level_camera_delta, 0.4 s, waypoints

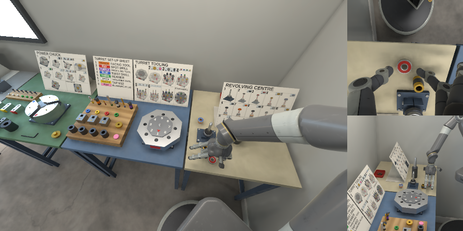R 219 739 283, 0 100 0, -98 0 18, 59, tips 0 -43 175, 30 125 157, 0 40 178, -30 124 157. Base. Head 46 52. Camera 1637, 0 79 61, 100 0 0

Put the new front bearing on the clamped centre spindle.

R501518500500500500493t500504500i500499501m500494500r500500501 B500500500
